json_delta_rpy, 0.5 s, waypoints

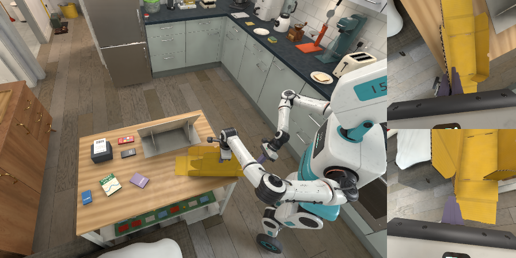R 349 80 857, 25 50 -83, 47 -81 -35, 0. L 537 204 966, 4 -6 -100, 50 -86 7, 3. Base. Camera 410 791 1913, 30 -57 -76, -87 -49 2

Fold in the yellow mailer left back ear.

{"right": {"position": {"x": 3.8, "y": 53.0, "z": -46.6}, "rotation": {"roll": -0.1, "pitch": 0.2, "yaw": 0.0}}, "left": {"position": {"x": 0.1, "y": 2.8, "z": -16.8}, "rotation": {"roll": 0.1, "pitch": 0.3, "yaw": 0.1}, "grip": 0.00}}
